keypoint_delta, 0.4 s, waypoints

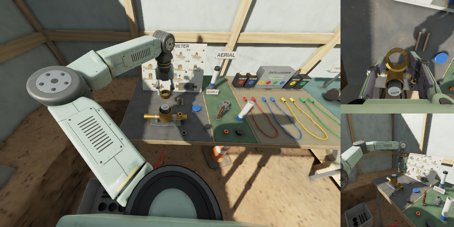R -28 401 501, 0 100 1, 100 0 9, 57. Camera 521, 0 76 65, 100 0 0

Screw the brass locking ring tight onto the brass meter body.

R501459419511500479490501519
